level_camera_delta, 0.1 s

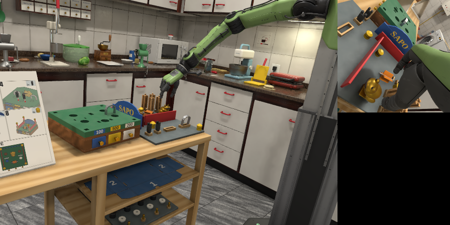R 25 299 1334, -19 97 17, -72 -2 -69, 38, tips 15 10 124, 15 83 125, 6 43 74, -10 40 66. Base. Camera 1225, 3 28 96, 99 -12 0

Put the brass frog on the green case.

R502511500500500500499t500500500i500501500m500501500r500500500 B500500500
